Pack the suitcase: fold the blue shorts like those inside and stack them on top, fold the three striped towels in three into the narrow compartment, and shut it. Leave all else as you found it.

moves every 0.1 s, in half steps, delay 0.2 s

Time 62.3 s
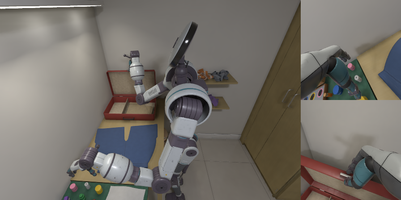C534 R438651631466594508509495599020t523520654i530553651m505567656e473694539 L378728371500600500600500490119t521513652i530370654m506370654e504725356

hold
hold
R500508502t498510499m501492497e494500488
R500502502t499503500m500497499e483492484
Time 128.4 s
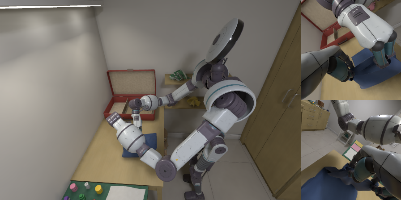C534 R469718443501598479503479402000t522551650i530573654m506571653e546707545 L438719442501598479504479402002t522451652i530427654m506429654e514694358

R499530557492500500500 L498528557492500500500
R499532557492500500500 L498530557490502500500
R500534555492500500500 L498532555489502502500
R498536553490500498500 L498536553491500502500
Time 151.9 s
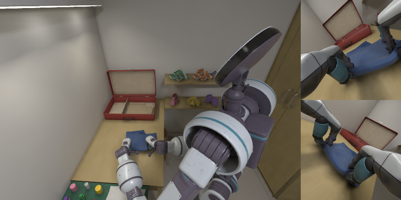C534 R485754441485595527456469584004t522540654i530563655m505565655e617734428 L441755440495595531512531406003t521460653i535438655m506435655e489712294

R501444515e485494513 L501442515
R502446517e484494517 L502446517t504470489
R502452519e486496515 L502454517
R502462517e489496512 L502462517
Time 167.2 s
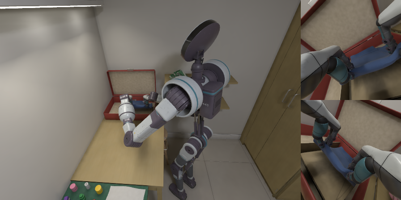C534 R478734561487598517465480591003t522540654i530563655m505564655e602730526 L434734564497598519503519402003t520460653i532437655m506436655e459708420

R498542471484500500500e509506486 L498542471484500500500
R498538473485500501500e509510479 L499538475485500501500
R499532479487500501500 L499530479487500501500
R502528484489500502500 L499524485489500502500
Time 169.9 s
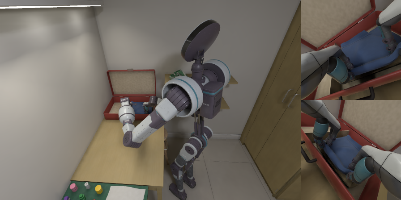C534 R476750551485599497465498594003t522539654i530562655m505563654e605730526 L432750554496600498503498400003t520460653i532437655m506436655e457708420

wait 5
Rt502522493i499491496m501498498 Lt503479493i498510495m500502497
Rt500504498i500509500m501513500 Lt502497498i499491499m500488499
Rt499491500i500520501m501524502 Lt501510500i499480501m500479500
Rt499488500i500522500m500521501 Lt501513500i498478499m500481500
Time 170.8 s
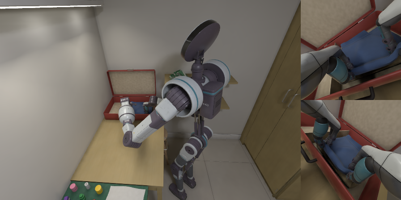C534 R476750551486599497465498594004t522540654i530564655m505564654e605730526 L432750554496600498503498400004t520460653i531436655m506435654e457708420

Rt499486500i499520499m500519501 Lt501514501i498479500m500485501
Rt500494499i499515497m500514500 L500502502t500507500i498484498m500491500
Rt500499500i499510498 Lt500501500i499490499m500494500
Ri500506499m500507501 Lm500496500
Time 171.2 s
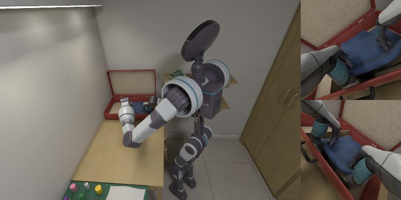C534 R476750551486599497465498594038t521528653i530587654m506586653e605730525 L432750554496600498503498400038t522472653i529413654m506413654e457708420

Ri500500501m500504502 Li501498501m500498501
Ri501495501m500502502 Li501500501
Ri501494502 Li501501501m500500501
Ri500495501m500501502 Li501502501m500501500
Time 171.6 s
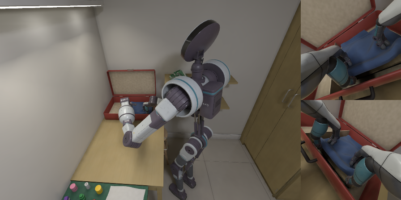C534 R476750551485599497465498594044t521529653i529594653m506591653e605730525 L432750554496600498503498400043t522472653i529407653m506410654e457708420

Rm499500502 Li501503501m500502500
Ri500497500 Li500503501
R500504500m499500501 Li500503500
Rm500500501 Li500503500m500501500
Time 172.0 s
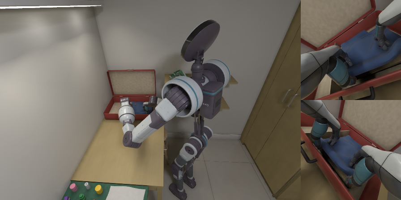C534 R476750551485599497465498594040t521529653i530588655m506590655e605730525 L432750554495600498503498400041t522471653i530409654m506411654e457708420

Li500503500m500501501
R500502500m500499501 L500500500i500503500m500501501
R500492500 L500490500i500503500
R500478498i500501500m500499500 L498476498m500501500
R499460496 L498458498502500500500
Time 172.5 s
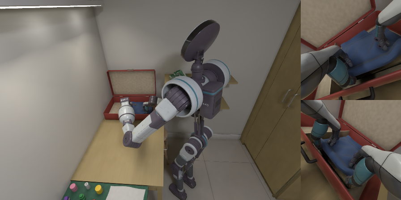C534 R476749551486599497465498594038t521529653i530586655m506588656e605730526 L432749554496600498503498400038t522471653i530413655m506413655e457708420

R499448494502500500500m500499499 L499446494i500499500
R500442490506500499500e479492512 L500442490504500499500m500500499
R500438484509500498500e475492513 L500440484509500498500
R499440475509500498500e472494506 L499442475511500498500
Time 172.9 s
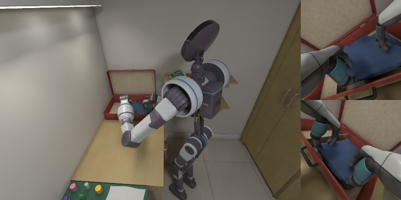C534 R476739550485599499465496594038t521529653i530587655m506587655e601730527 L432738553495600500503501400037t522471653i530414655m506414655e455705418

R500446465509500498500e472496498 L500446465509500498500e497496460
R499452457509500498500e473498492 L500454455509500498500
R502462447509500498500e474500486 L504462448507502497500
R503472439506500499500e478504481 L503472441504500499500
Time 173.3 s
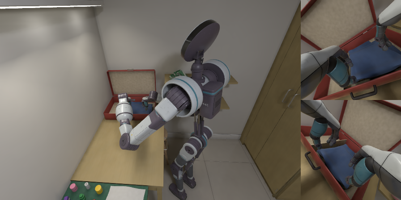C534 R476726543486599505465490593038t521529653i530587655m506587655e596729527 L432726547496600508503508400037t521471653i530414655m506414654e454704409

R504478437504500499500e480504479 L503480439504500499500
R503484441504500499500 L504486444504500499500
R503492449505500497500 L503490449504500499500
R504498462 L502498462502500498500
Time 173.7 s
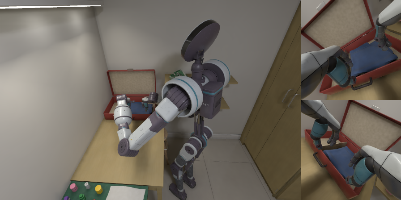C534 R477721532486599509465486593038t521529653i530587655m506587655e592729524 L433721535496599512503512401037t521471653i530414655m506414654e453703398

R502498474 L502500474
R501500488500500500500 L501500488
R500502498
hold
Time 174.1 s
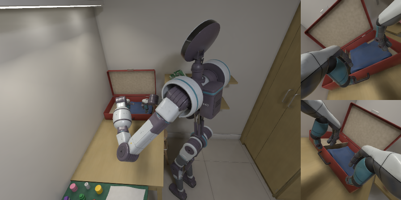C534 R477720524487598511465484592038t521529653i530587655m506587655e590730519 L434720528497599514503514401037t521471653i530414655m506414654e454701388

hold
hold
B497500494
B491500485
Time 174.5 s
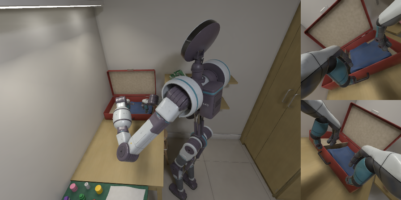C534 R477721524487598511465485592038t521529653i530587655m506587655e590730519 L434720528497599513503513401037t521471653i530414655m506414654e454701388

B485501473
B479501463
B473502453
B468502445
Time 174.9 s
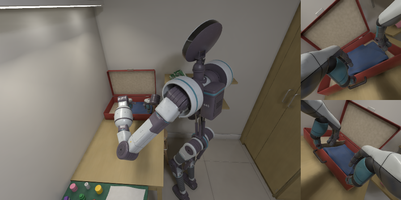C534 R487721527488599512472485595038t521529653i530587655m506587655e599730513 L443720534498599513496513401037t521471653i530414655m506414654e454701393

B464503438
B461503432
B459504426
B457504423
